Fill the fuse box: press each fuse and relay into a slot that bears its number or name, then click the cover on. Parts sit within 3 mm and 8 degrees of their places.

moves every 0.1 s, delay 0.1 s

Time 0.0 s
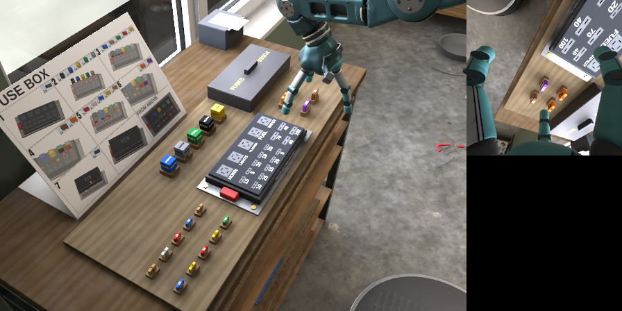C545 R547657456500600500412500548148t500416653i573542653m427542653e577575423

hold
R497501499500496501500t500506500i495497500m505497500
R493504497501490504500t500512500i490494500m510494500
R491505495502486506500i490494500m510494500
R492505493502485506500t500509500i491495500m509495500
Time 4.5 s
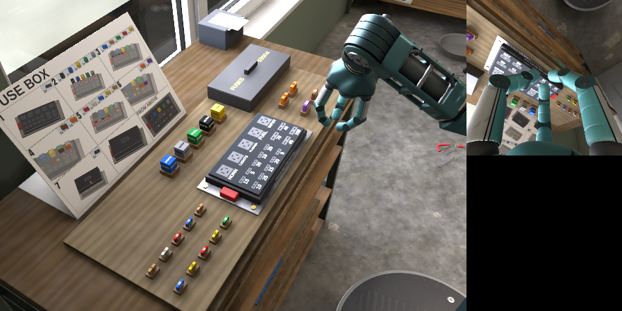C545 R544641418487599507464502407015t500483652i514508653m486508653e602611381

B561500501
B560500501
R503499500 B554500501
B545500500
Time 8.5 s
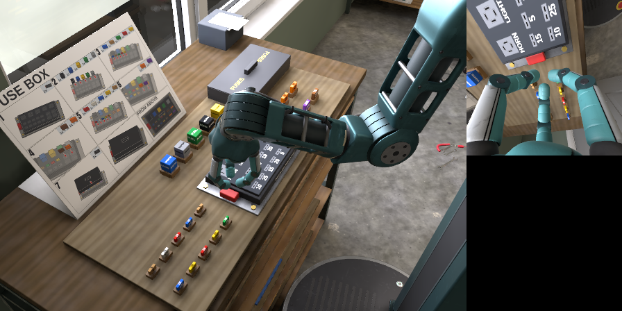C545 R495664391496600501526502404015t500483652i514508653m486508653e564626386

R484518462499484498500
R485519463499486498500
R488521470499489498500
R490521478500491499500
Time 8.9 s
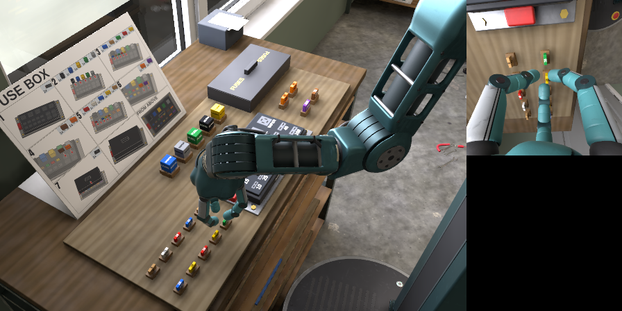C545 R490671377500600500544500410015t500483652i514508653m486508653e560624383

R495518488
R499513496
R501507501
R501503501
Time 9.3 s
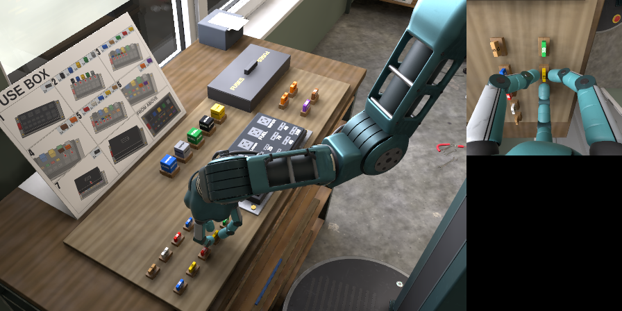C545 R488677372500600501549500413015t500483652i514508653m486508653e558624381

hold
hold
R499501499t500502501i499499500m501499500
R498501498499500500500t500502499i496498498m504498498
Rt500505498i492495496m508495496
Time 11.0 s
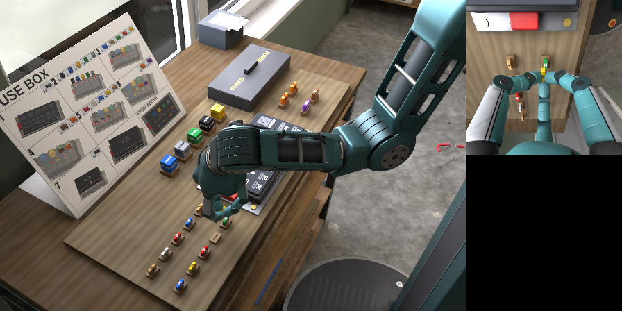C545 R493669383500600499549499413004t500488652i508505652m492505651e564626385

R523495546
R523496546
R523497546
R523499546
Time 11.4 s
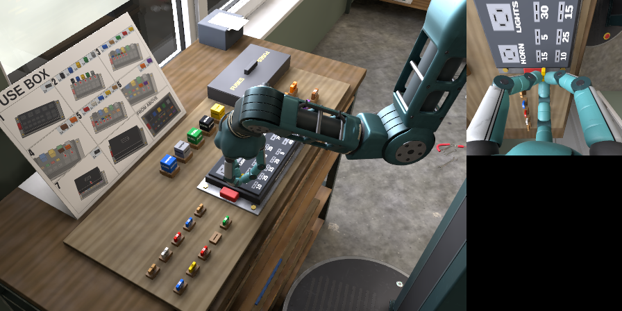C545 R502666403500600499549499413003t500488652i508505651m492504651e575627390

R523500546
R522503545
R521505542
R515508531
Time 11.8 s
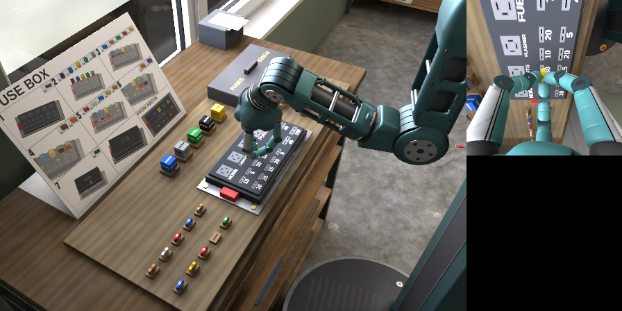C545 R513667424500600499549499413003t500488652i508505651m492504651e582627389

R510509519
R505507508
R501502502
R499500500
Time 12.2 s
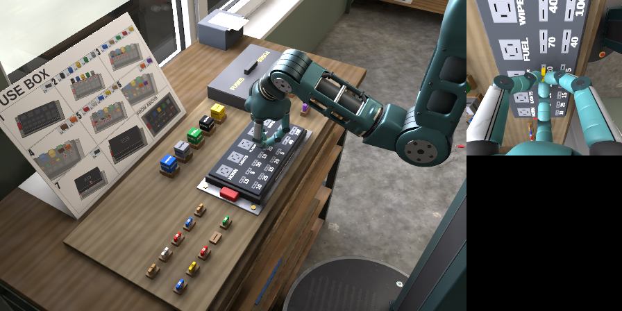C545 R517670432500600499549499413003t500488652i508505651m492504651e583627388

hold
R500500500501500500500t500506497i492495496m508496496
R500500499503499501500t500511494i486492491m513493491
R500500499504499502500t500513493i484491489m516491489
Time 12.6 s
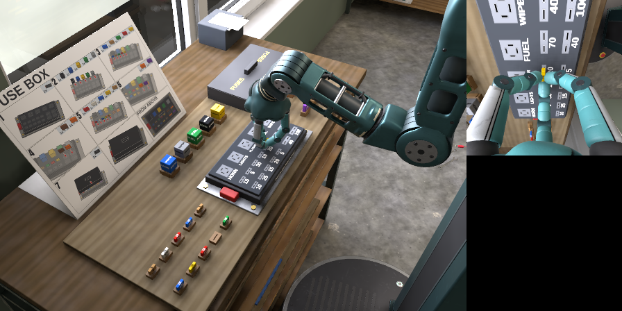C545 R517670432500600500549500413003t500488652i508505651m493504651e583627388

R500502499
R500505499m515492490
R500507500m514492491
R500507500m513493492
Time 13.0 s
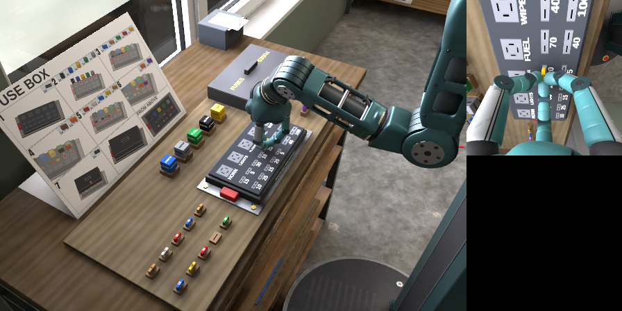C545 R517671431498600504550504414000t500489651i507504650m495503650e586627388

R501509500
R501510501
R501510501
hold
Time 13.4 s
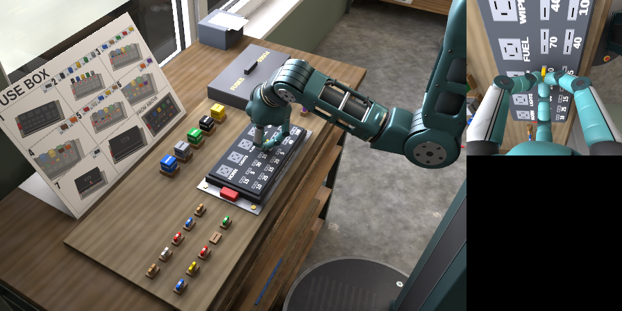C545 R517672431498600504550505414000t500489651i507504650m494503650e586627387

hold
hold
R501502501t500506497i492495496m507496496
R500501501t500501500i499500500m501500500
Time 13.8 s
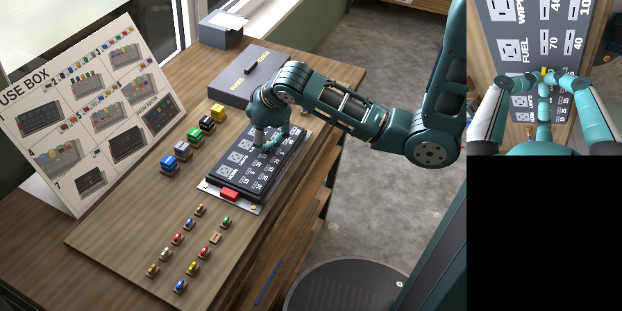C545 R517673431498600504550504414000t500489651i507504650m494503650e586627387

R500501501t500499500i501500500m499500500
R500499501t500498500i501501500m499501500
R499493498i501501499m499501499
R496487493
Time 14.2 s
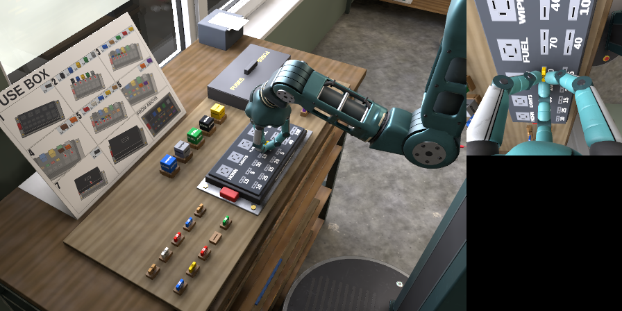C545 R517672431499600503550504414005t500487651i509505651m493504651e586627388

R489485479
R482487465t500499500i503501501m496502501
R478491456499500499500t500498501i503502502m495503502
R476495453i504502502m495503502
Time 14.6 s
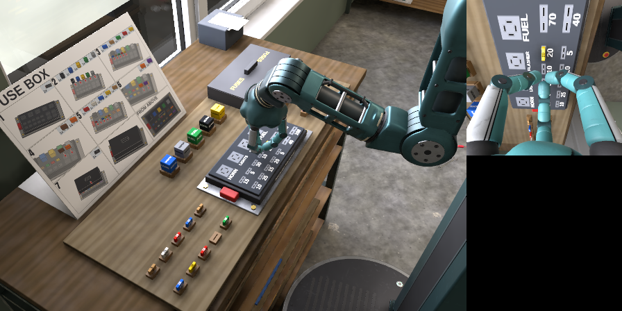C545 R511666420498600504550504414007t500486651i510506650m491505650e582627390

R475498453t500498501m496502502
R475500453i502501501
R476502453498500500500
R476503453
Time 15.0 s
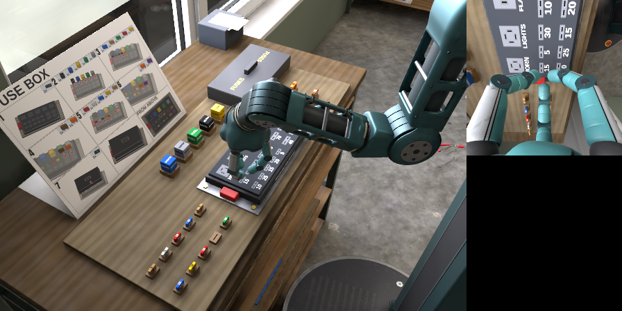C545 R502665403499600503550503413014t500484652i513508652m487508652e575627389

R476504453498500499500
R476506453
R476509454
R476511455498500500500
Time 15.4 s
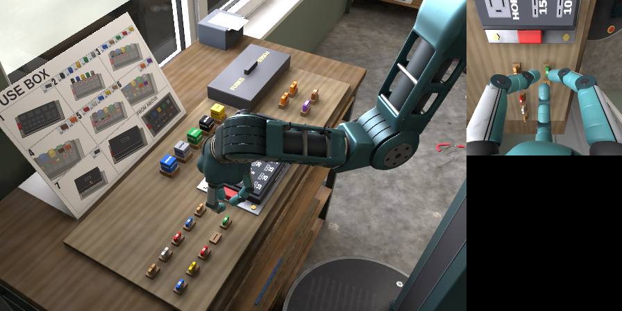C545 R491668380500600502550502413015t500484652i514508652m486508652e560624383

R479514459
R483517466
R490518480
R496515493
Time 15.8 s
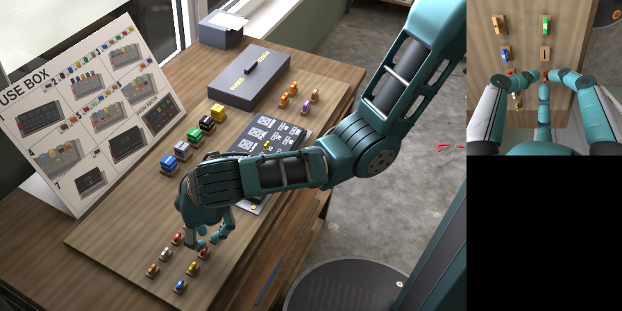C545 R483673365500600501550500413015t500484652i514508652m486508652e552621377

R500509499
hold
hold
hold
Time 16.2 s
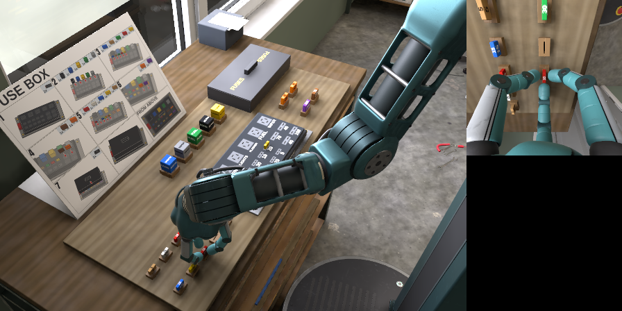C545 R482678363500600500550500413015t500484652i514508652m486508652e551621376

R499502500
R499503499t500503499i496497498m504498498
Rt500502500i498499500m501499500
Rt500504500i496498500m503498500
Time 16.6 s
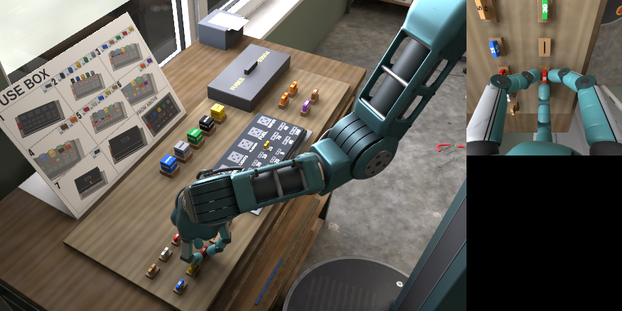C545 R482678363500600500550500413012t500485652i512507652m488507651e551621376

Rt500504501m502499501
Rt500504500i497498500m503498500
Rt500505500i496498500m504498500
Rt500502499i498499499m502499499
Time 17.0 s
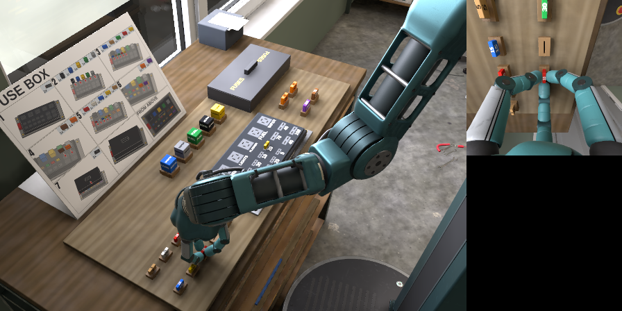C545 R482678363500600500550500413006t500489653i510506653m490506652e551621376

Rt500505497i494496496m506497496
R500499500t500506496i492496495m507496495
R500492501
R502484505
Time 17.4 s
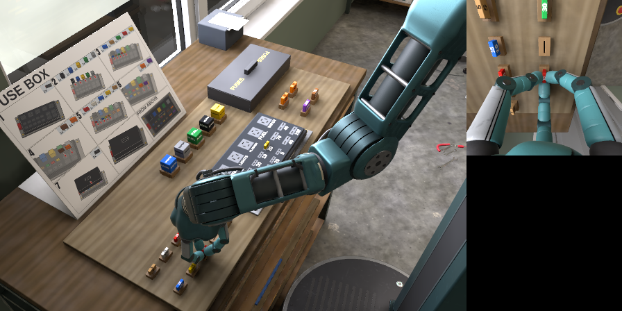C545 R482677363500600500550500413004t500490652i509505652m491505651e551621376

R509480517m506497497
R516481531
R521484541
R523488546
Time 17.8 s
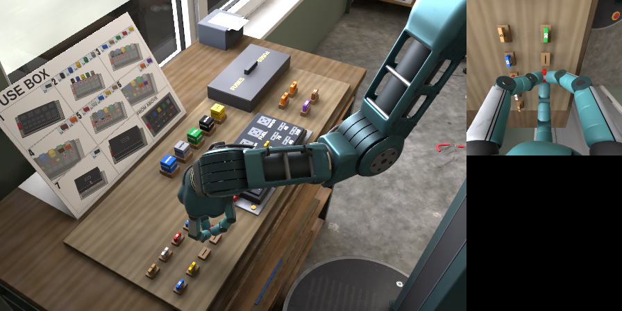C545 R486670372500600500550500413003t500490652i509505652m492505651e555623379

R523492548i492495495
R523495548
R524496547
R524497547
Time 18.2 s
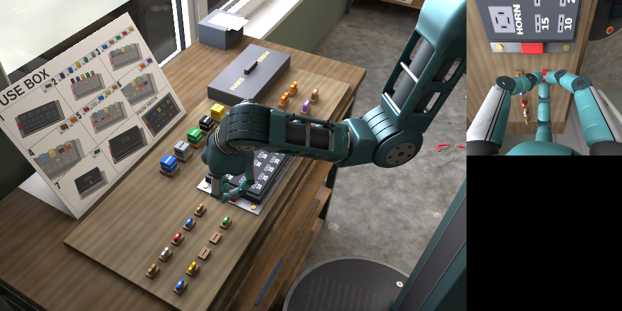C545 R498666395500600499550500413003t500490652i509505652m492505651e570627388

R524499548
R524500548
R523502547
R521505544
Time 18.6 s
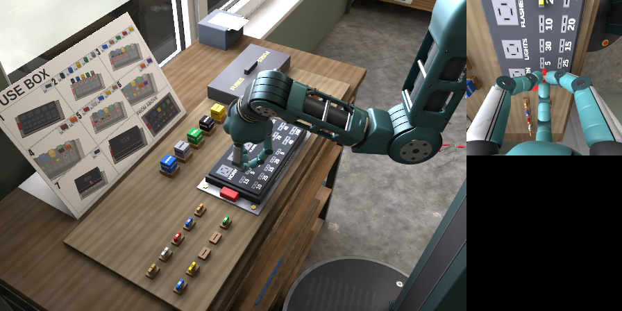C545 R507666413500600499550500413003t500490652i509505652m492505651e577627390

R516508532
R511509520
R505506509
R501503503
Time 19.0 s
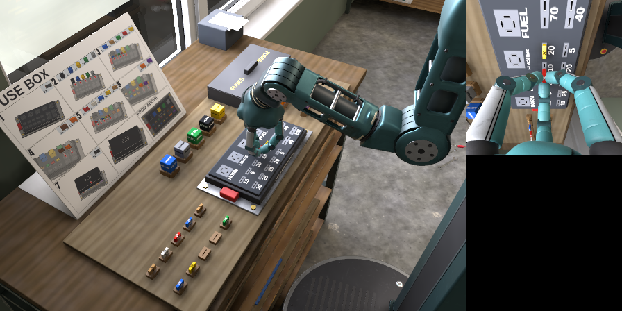C545 R513669425500600500550500413003t500490652i509505652m492505651e582627389

Rt500506497i493494496m504498498
Ri493494495
R500500500500501500500t500508496i491493494m506497497
R501503500t500509495i489492492m508495495
R501507500501502501500t500510495i488491492m509495495
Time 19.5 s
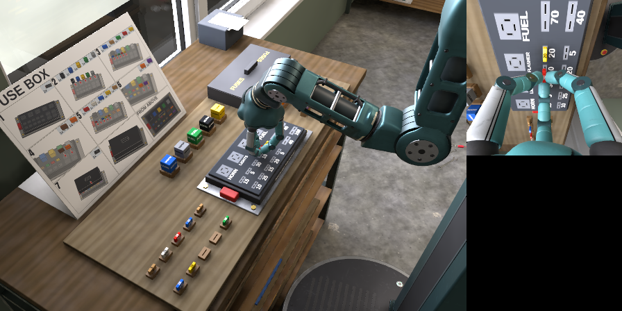C545 R513670425500600500550500413003t500490652i509505652m492505651e582627389

R501508500i488491492
R501508500t500510495i488491492m509495495
R501509500t500512494i486490491m511494494
R501510500t500513493i485489489m513493492
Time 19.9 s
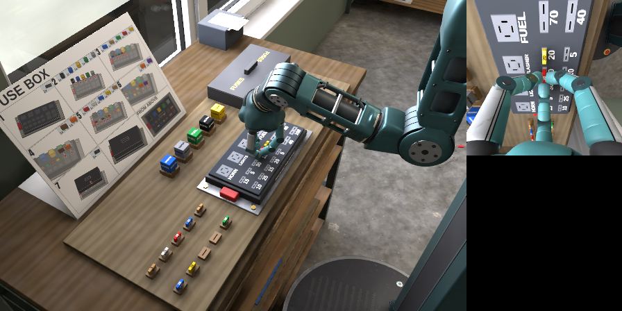C545 R513671425499600501548502412002t500490652i508505651m492504651e584627389

R501509500t500514493i484489489m514492492
Ri484488489
Ri484488489
Ri484488489
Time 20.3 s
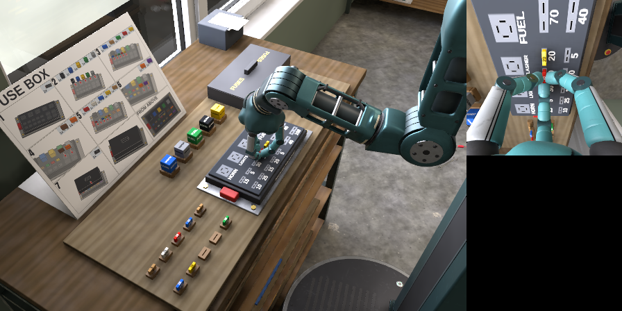C545 R513673425498600502548502412001t500491651i508505651m493504651e584627389

Rt500510495i488491492m510494494
R501503500t500503498i496497497m504498498
R501501500t500499500i501500500m499500500
R500500501t500499500m499501500
R500499500t500498500i501501500m498501500
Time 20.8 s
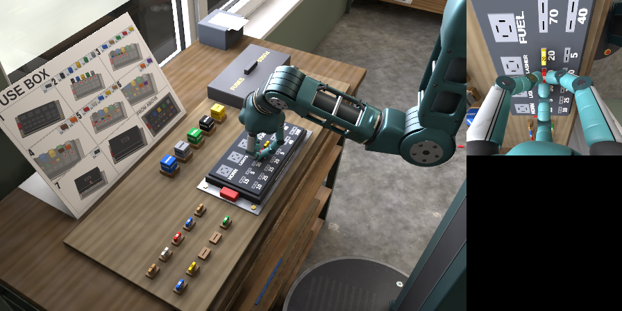C545 R513673425499600501548502412004t500489652i510506651m492505651e584627389

R499493496t500498500i502501500m498501500
R496487490t500497500m498501500
R488486475
R480490460t500498500i501501500m498501500
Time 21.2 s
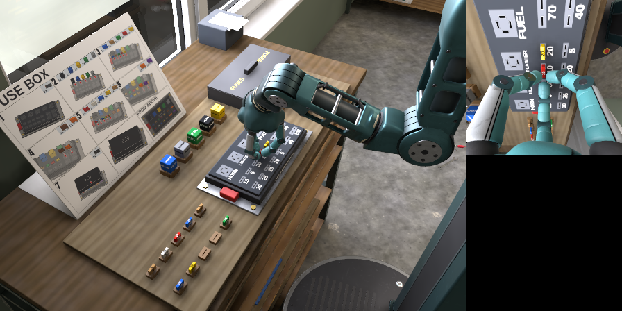C545 R512669422499600501548501412009t500487652i511507651m490506651e582627389

R476495450499499499500t500498500i502501501m497501501
R475499448
R476504447m498501501
R476508448
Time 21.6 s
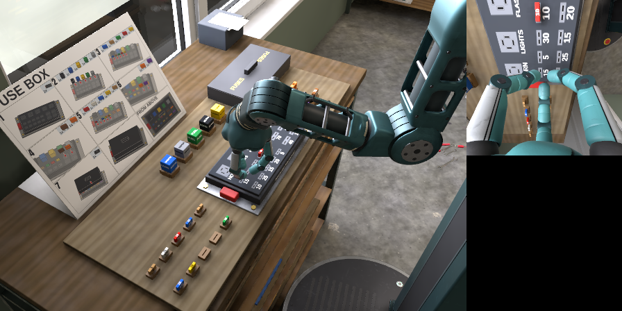C545 R503667404500600501549501413013t500485652i513507652m488507652e576627390

R478514453
R481519460499499500500
R489520475i501501500
R495518490
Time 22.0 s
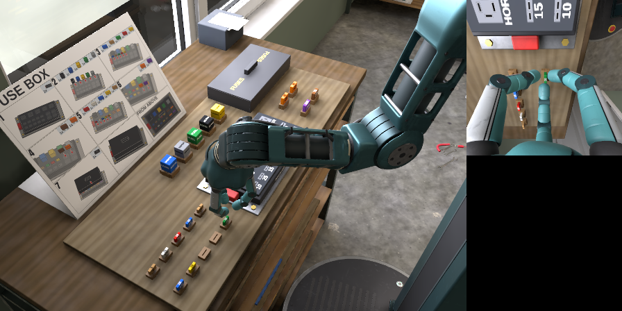C545 R493674383500600501549501413014t500484652i513508652m487508652e565626385

R499511499
hold
hold
hold
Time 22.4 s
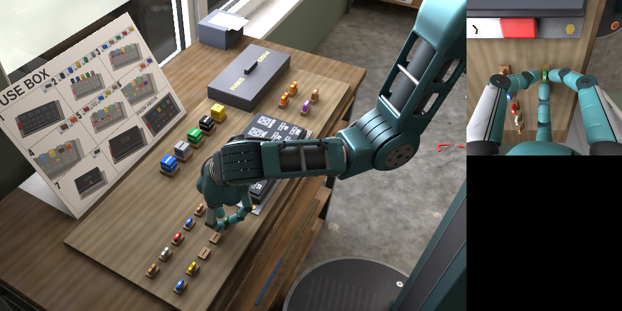C545 R493678381500600500549500413015t500484652i514508652m487508652e565626385

R500501499t500501500i498499500m501500500
R501502499t500502500i497498499m503498499
R501502500t500501500i499499500m501499500
Rt500504500i496498500m503498500
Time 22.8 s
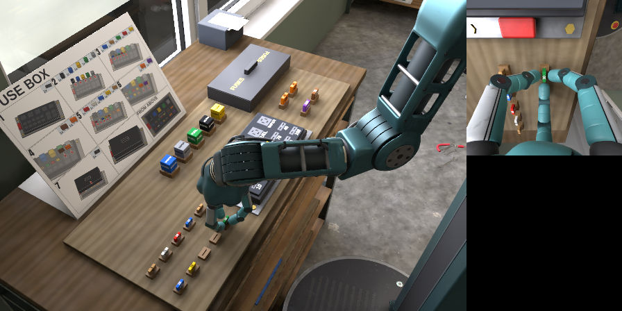C545 R493678381500600500549500413013t500485652i513507652m487507652e565626385

Rt500504501m503498501
Ri496498500
Rt500504500i496498500m504498500
Rt500502498i497498498m503498498
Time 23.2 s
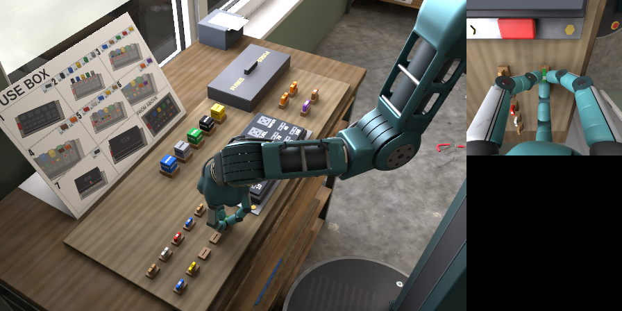C545 R493678381500600500550500413007t500488653i510506653m490506653e565626385

Rt500505497i493496496m507496496
R500499500t500506496i492495494m508495494
R500493500i493496496
R501486503m507496496
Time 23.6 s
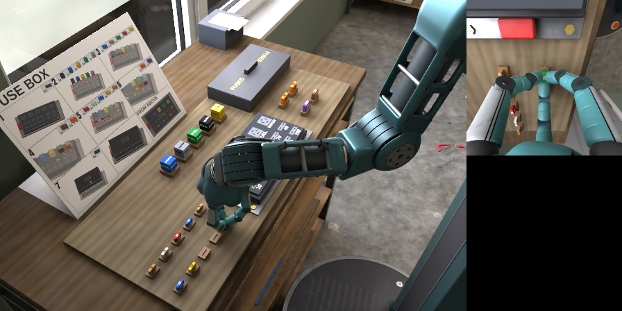C545 R493678381500600500549500413004t500489652i509505652m491505652e565626385

R506482514
R511483526
R516485536
R518488542
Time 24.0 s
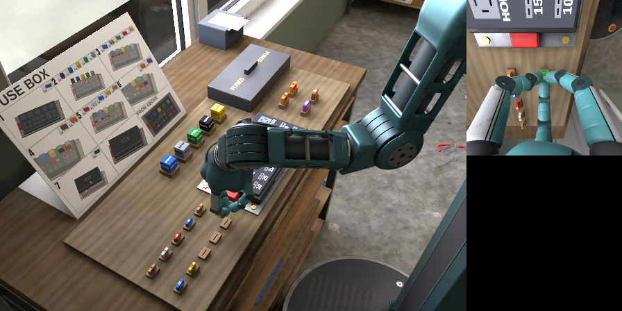C545 R495671387500600500549500413004t500490652i509505652m491505652e567626387

R519491544
R520493544
R519497544
R518501541
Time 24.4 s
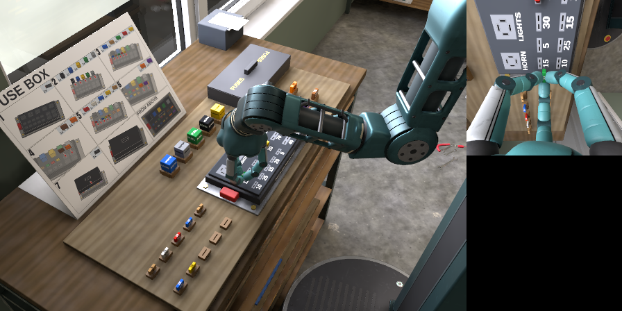C545 R504667407500600500550500413004t500490652i509505652m491505652e578627390

R513506530
R508509517
R504507507
hold
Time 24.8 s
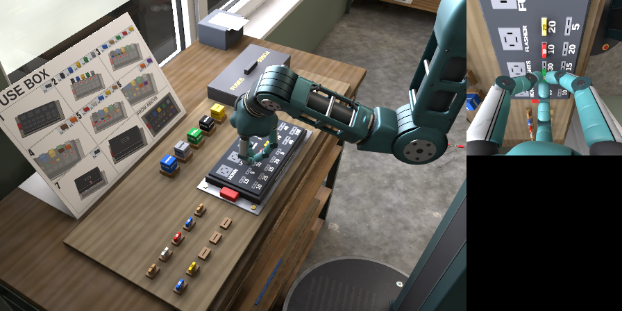C545 R509669418500600500550500413004t500490652i509505652m491505652e581627390

R499500500
hold
Rt500507497i491494495m509495495
R500502500499500499500t500512494i486491491m514491491
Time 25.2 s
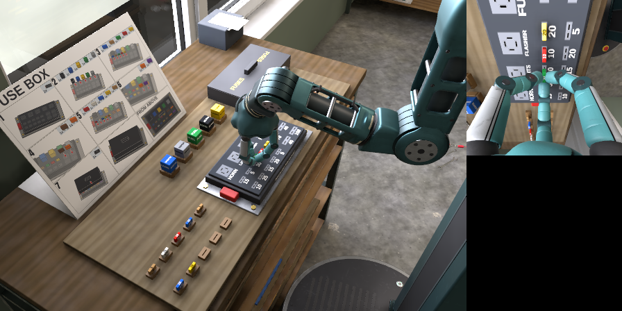C545 R509670419500600500550500413004t500490652i509505652m491505652e581627390

R500505500t500514493i483490489m517490489
R500507500
R500508500i483490489
R501509500
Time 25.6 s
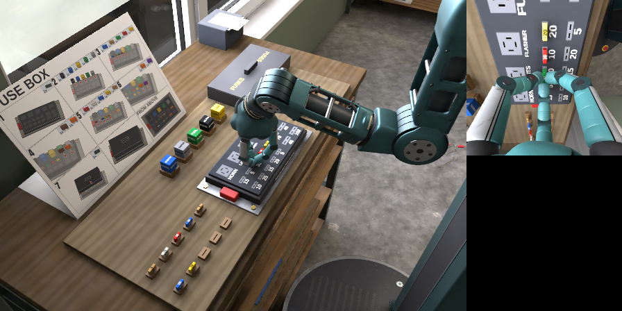C545 R509671419500600500550499413002t500491652i508505651m492504651e581627390

R501510500i484490489
hold
hold
hold
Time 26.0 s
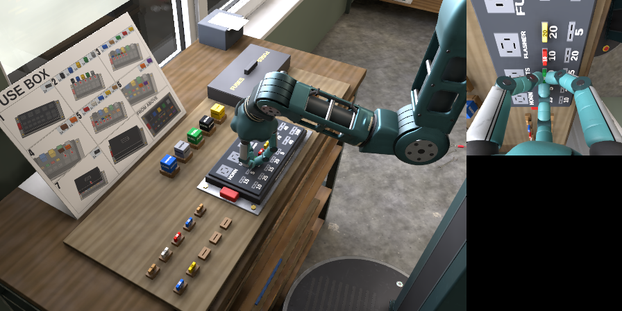C545 R509673419500600500550500413002t500491651i508505651m492504651e581627390

R501503500499500500500t500507497i492495495m508495495
R501500500t500501500i499500500m501500500
Rt500499500i501500500m499500500
R500499500t500499500i501501500m499501500
